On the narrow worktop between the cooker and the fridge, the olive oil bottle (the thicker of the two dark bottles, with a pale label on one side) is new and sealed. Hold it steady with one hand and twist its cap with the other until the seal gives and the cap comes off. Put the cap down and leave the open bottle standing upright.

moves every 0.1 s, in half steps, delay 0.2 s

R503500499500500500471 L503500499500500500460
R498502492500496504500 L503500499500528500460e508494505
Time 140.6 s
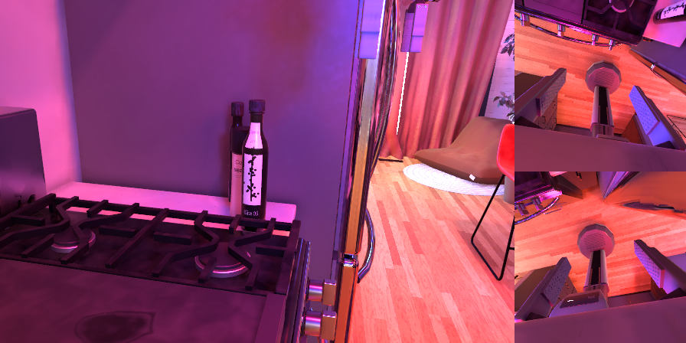C518 R586501479500600500519500598104e644431505 L539503397500600500519500598104e597439373

R491508480498488511500 L503500499500572500460
R484514469499480516500 L506498499500606500460e509494504
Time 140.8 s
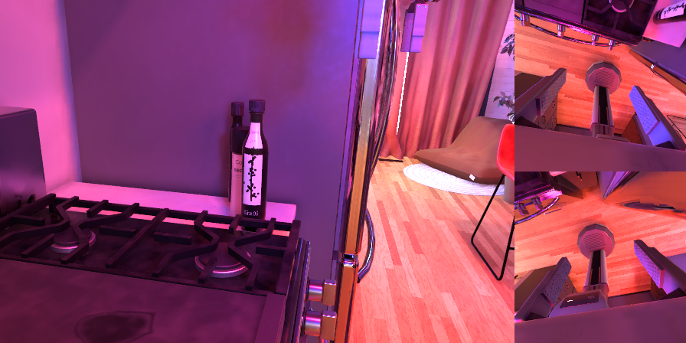C518 R586501479500600500519500598104e644431505 L539503397500600500519500598104e597439374

R478520460498474522500 L506498499500620500462e498502503
R474524452495470526500 L503500499502620501500e493506503
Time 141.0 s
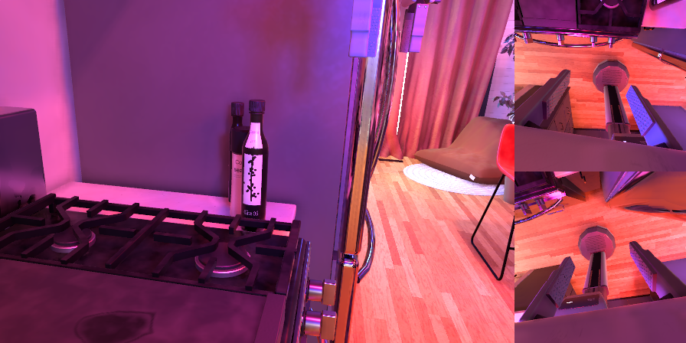C518 R585502477496600499513501599085e644432507 L539503397500600500547500588087e599438374

R470526450494470527500e476530537 L501500498500620500500
R472526451494470527500e472534539 L503500499500620500500
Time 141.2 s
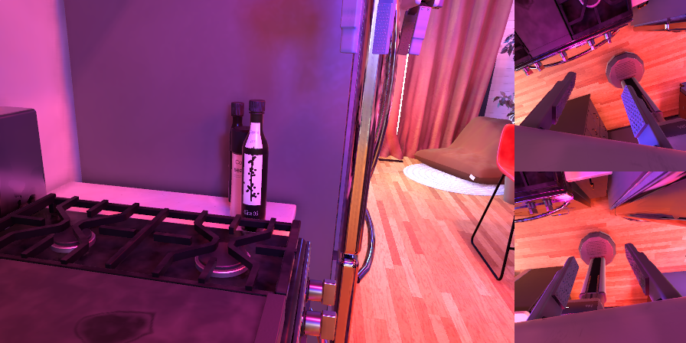C518 R582504473488599498504502600075e644433509 L540503397500600500579500562069e600437374

R473526454492472528500e474532538 L503498499500620500500
R474530455491472530500e482530536 L504498498500620500500e491508503
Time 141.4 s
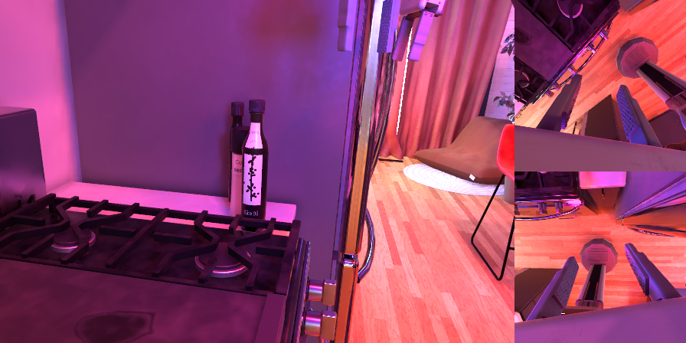C518 R579507468480598495493504600075e642436512 L539503397500600500597500525053e600438373

R474534455489474531500 L504498498500622500500
R475536458488476530500 L504500498500620500500
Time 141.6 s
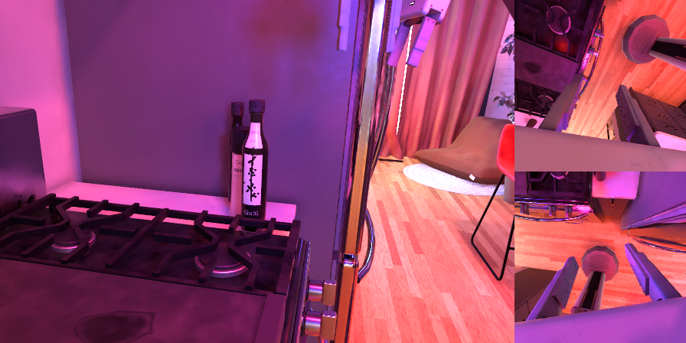C518 R577509465473596491486505599075e640439516 L539503397500600500600500495053e600437374

R474540459487478532500 L503500499500622500500
R475546465487480532500 L503500499500622500500
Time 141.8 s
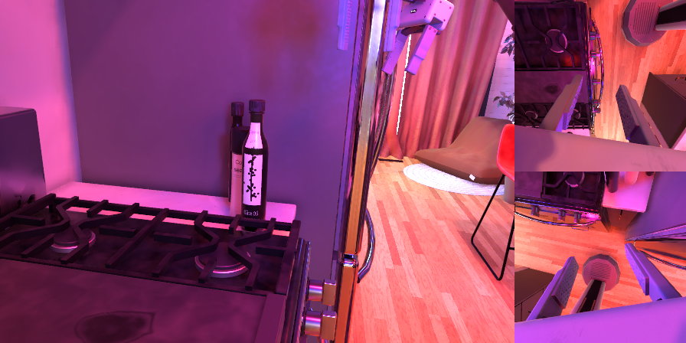C518 R574512460465592486476506597075e638441519 L539503397500600500590500456053e600437374

R476550468484482532500 L503500499500620500500
R475554472483484534500 L503500499500620500500
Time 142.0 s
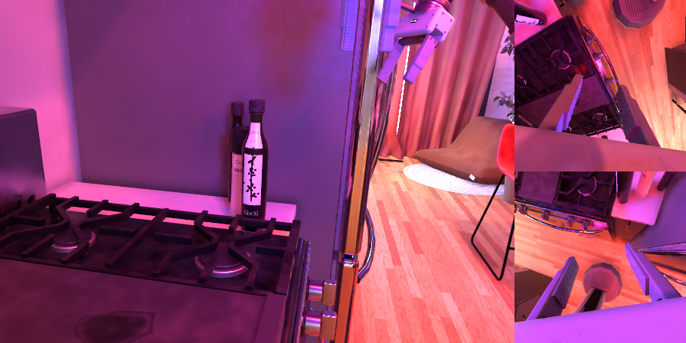C518 R570517455455586477467508594075e636445523 L540503397500600500556500417053e600437374

R476556475482486536500 L503500499500622500500
R477560480482490536500e459582542 L503498499500620500500
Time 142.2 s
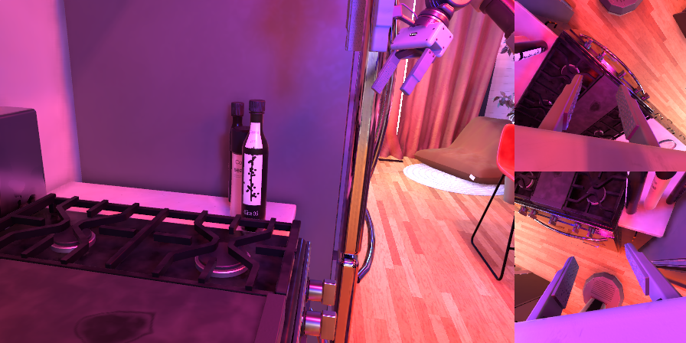C518 R568522452447579469460509591075e633450526 L539503397500600500519500402053e600437374

R476564485480494535500e458600544 L504500498500620500500
R476566489480498535500 L504500498502620501500
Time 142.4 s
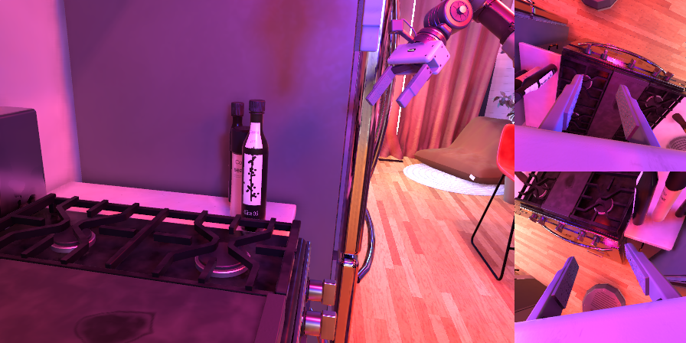C518 R566526450441573464456509589075e630457530 L539503397500600500488500401053e600437374

R477568492479502536500 L504500498500620500500
R476562497481504533500 L504498498500610500500
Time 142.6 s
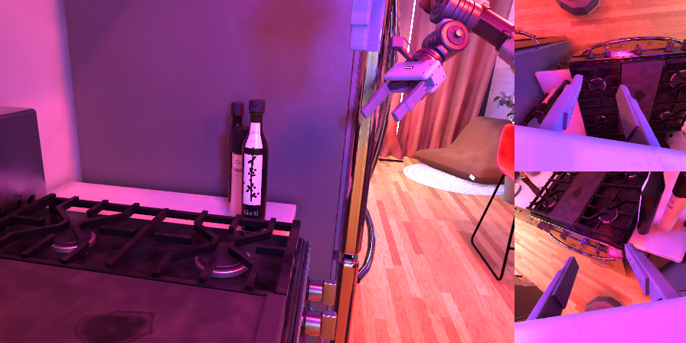C518 R562534448433560457452510587075e626465534 L539503397500600500441500419053e600438374

R477552502484508528500 L503498499500594500500
R481542504488508523500 L504500500500580500500
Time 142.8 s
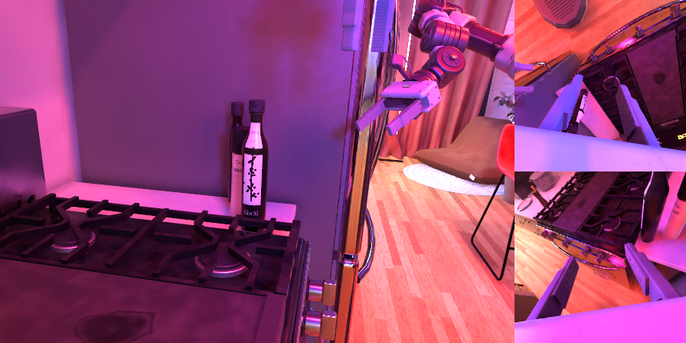C518 R560540447426548453452510587075e621479539 L540503397500600500414500449053e600437374

R483540501489510521500 L504500498500576500500
R480538501489512521500 L505498496500576500500
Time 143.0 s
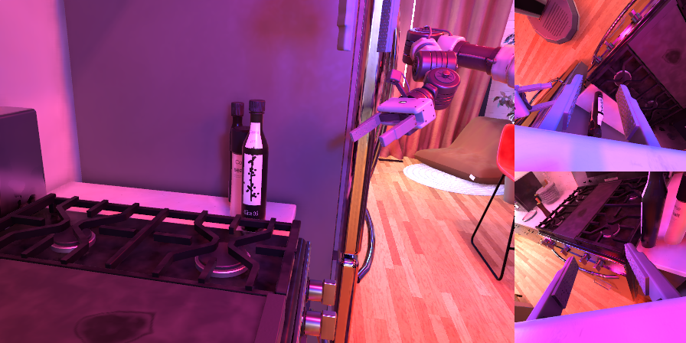C518 R557545448421540453453510588075e620496544 L539503397500600500403500477053e600437374

R476536504489514521500 L503498495500576500500
R471534505490516522500 L502500497500566500500
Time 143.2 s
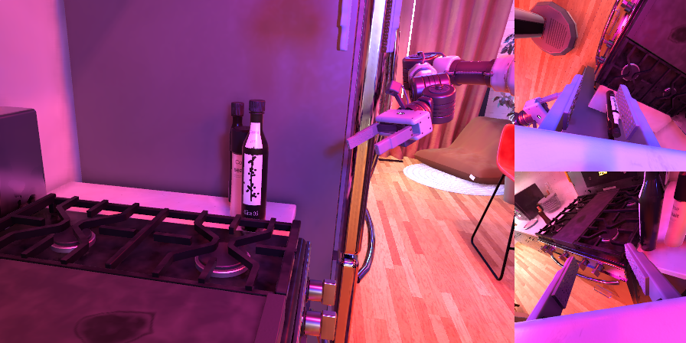C518 R556549448417533455456511589075e622513547 L540503397500600500400500503053e600437374

R462532504491522525500 L502502497500540500500
R452528505495530526500e526682396
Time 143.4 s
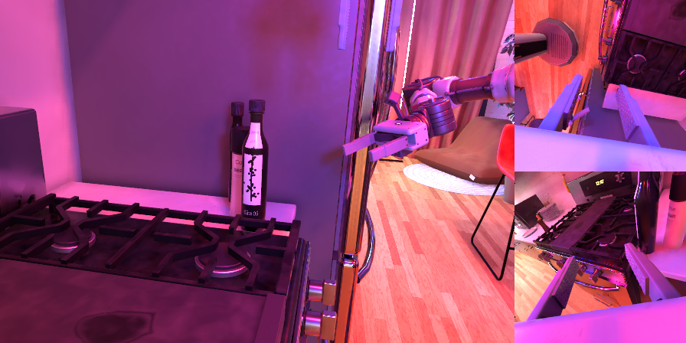C518 R554552449414527457458511590075e626532546 L540503397500600500402500522053e600437374

R446524503498536522500e510662369
R443512499501540520500e494632354
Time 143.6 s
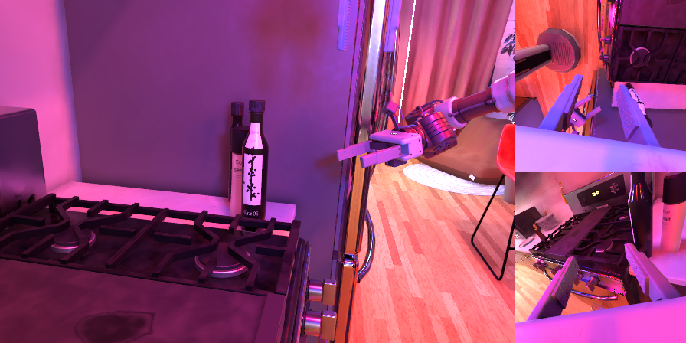C518 R549556449408518464465511593075e630550540 L540503397500600499408500539053e600437374

R441502496506540516500
R440494497509542513500
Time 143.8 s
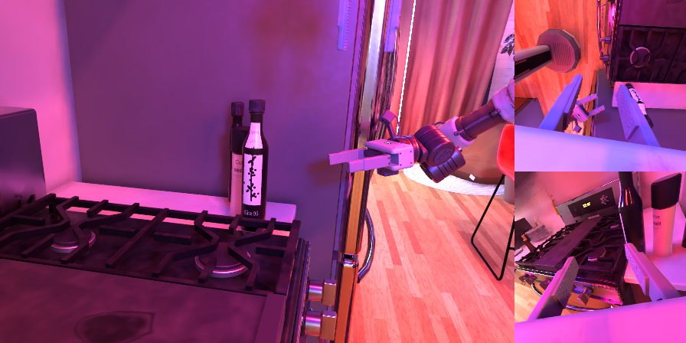C518 R544558450404512475476510597075e631565529 L540503397500600499408500539053e600437374

R439490499511542509500e471556341
R442496505510542506500e484544347 L504498500
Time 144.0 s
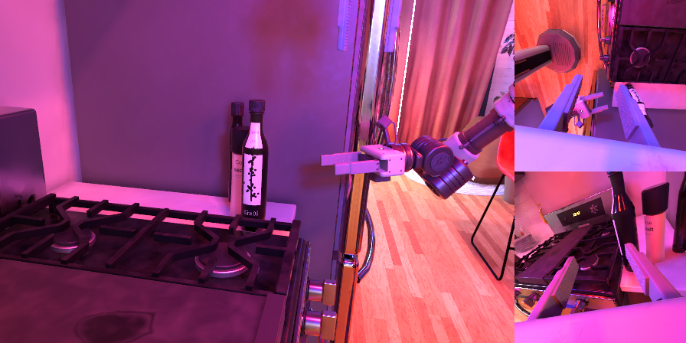C518 R539558450402508485485507599075e630576515 L539503397500600500408500539053e600437374

R444504517510540506500e498534366 L504498500
R452514526507536507500e508524391
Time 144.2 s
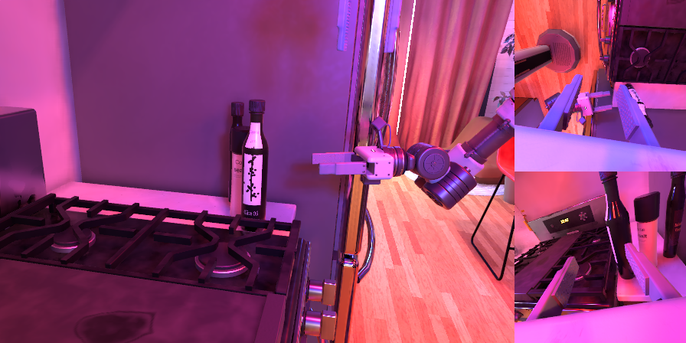C518 R533558450400506498499504600075e627582500 L539503397500600500408500539053e600437374

R463520528505530508500e508514424
R475520524501522506500e501504453
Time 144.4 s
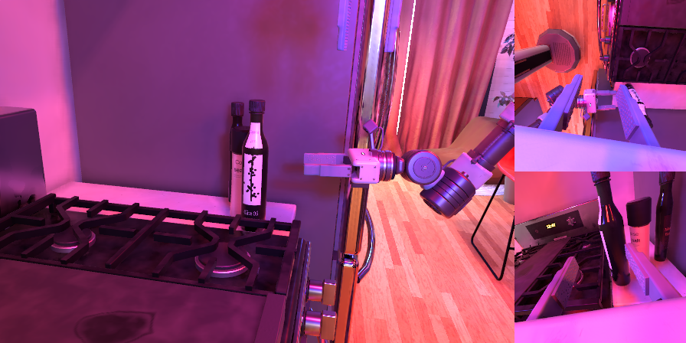C518 R526559452401503515515500599075e627585487 L539503397500600500408500539053e600437374

R489510514
R500500504501504503500
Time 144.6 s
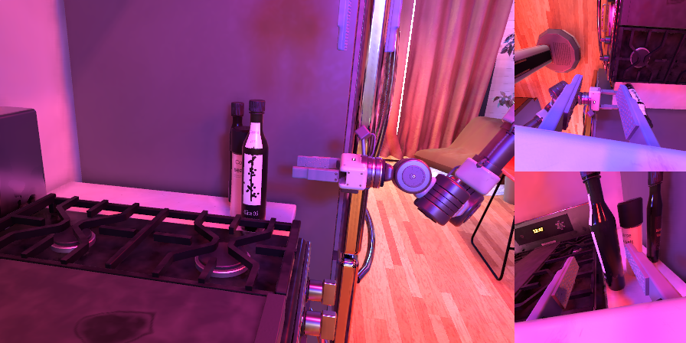C518 R522561455403501524524500597075e628587479 L540503397500600500408500539053e600437374

hold
R503496499
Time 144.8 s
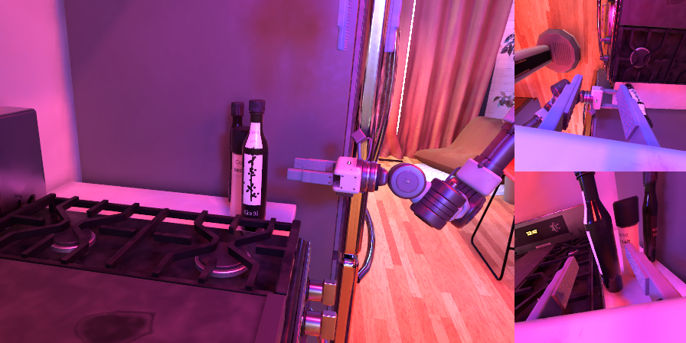C518 R521563456404501527527500596075e628587476 L539503397500600500408500539053e600437374

hold
hold
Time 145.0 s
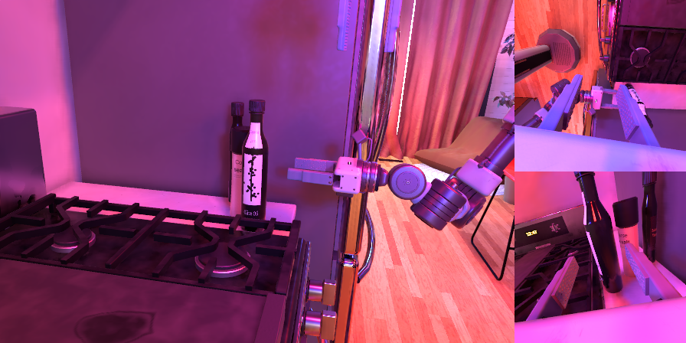C518 R521562456404500527527500596075e628587476 L540503397500600500408500539053e600437374

hold
L506498502
R503496502
hold
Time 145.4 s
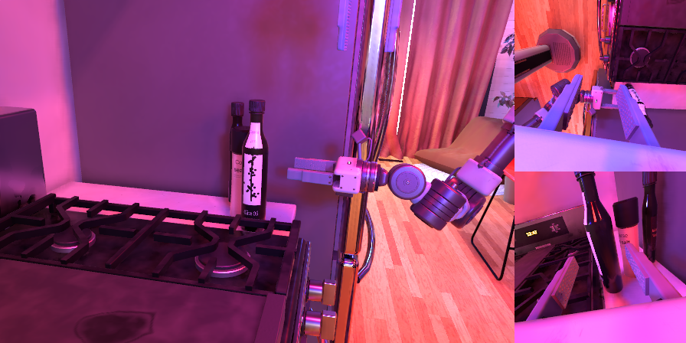C518 R521562456404500527527500596075e628587476 L539503397500600500408500538053e600437374

hold
hold
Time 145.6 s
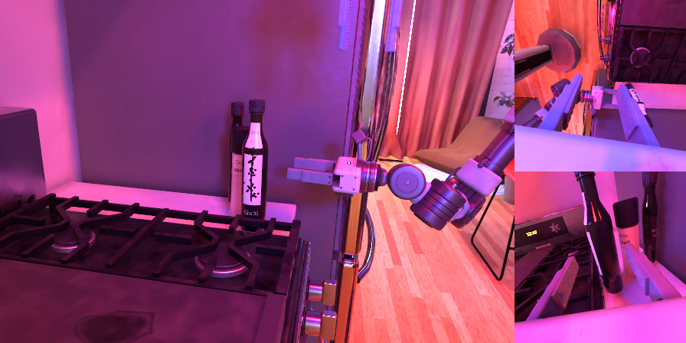C518 R521562456404500527527500596075e628587476 L540503397500600500408500539053e600437373

R482498505500502500500
R459498512500506500500
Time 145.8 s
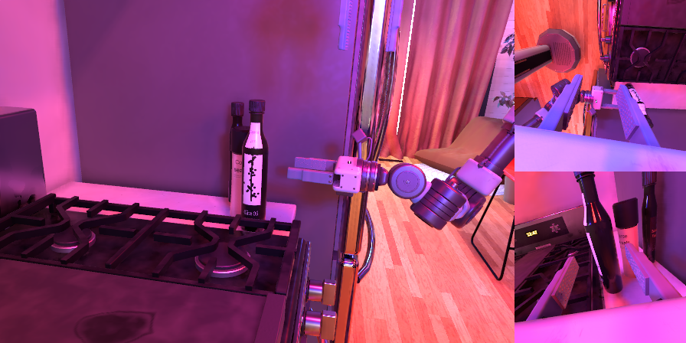C518 R521562456404500527527500596075e628587476 L540503397500600500408500539053e600437373

R437496521500508500500
R426498524500508500500
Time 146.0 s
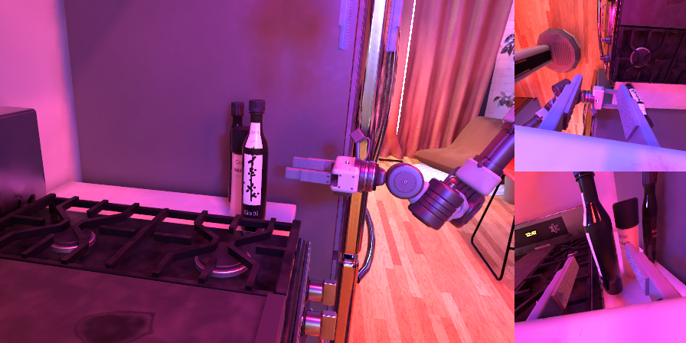C518 R519562457404500528528500596075e627586476 L540503397500600500408500538053e600437373

R424498525
R433498523
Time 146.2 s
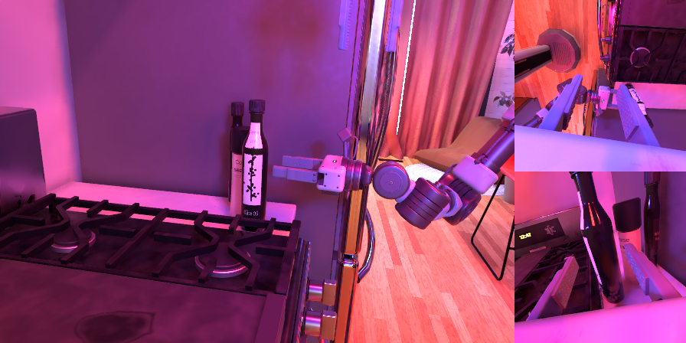C518 R512562459405500531531500595075e623584474 L540503397500600500408500539053e600437373

R447498520
R459496516e471478508
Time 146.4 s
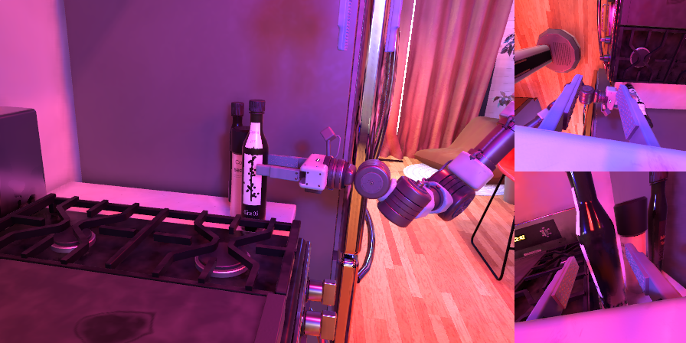C518 R504562462406500533533500594075e619581474 L540503397500600500408500539053e600437373

R479498508e481484507
hold
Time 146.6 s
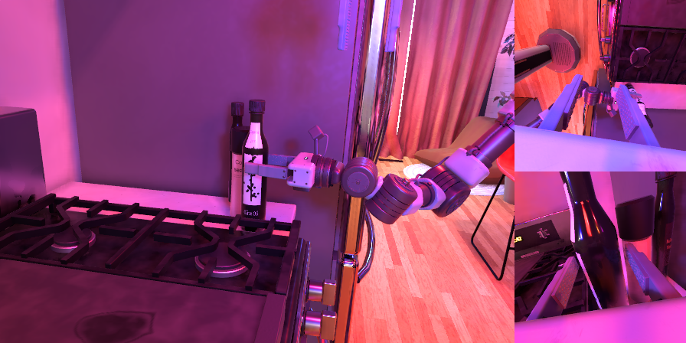C518 R500562463406500533533500594075e616579474 L540503397500600500408500539053e601437373

hold
R503498499500500500467
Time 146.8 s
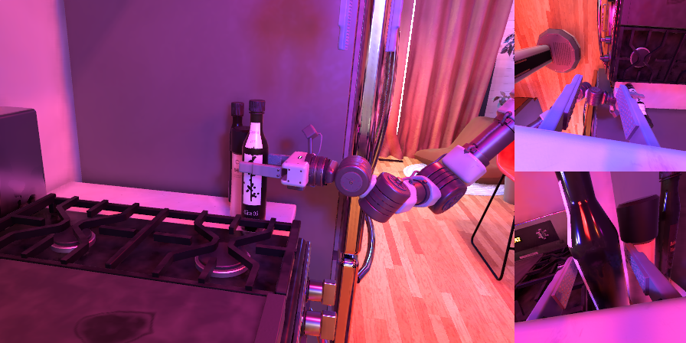C518 R497562464405500533533500595075e614577475 L540503397500600500408500538053e601437373

hold
hold
hold
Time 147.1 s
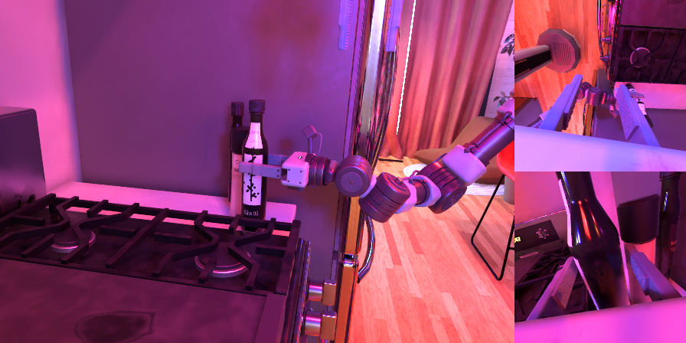C518 R497562464405500532532500595075e614577475 L540503397500600500408500539053e601437373

hold
hold
hold
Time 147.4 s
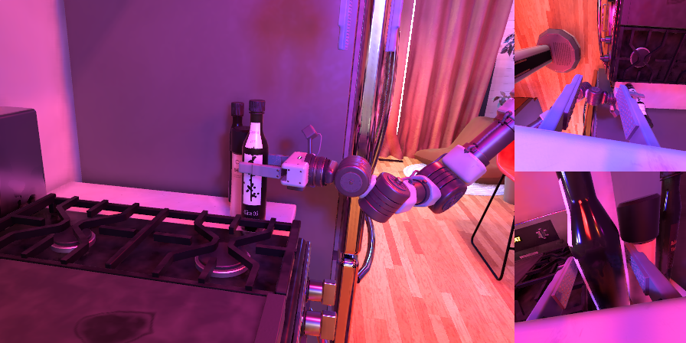C518 R497562464405500533533500595075e614577475 L540503397500600500408500539053e600437373

hold
hold
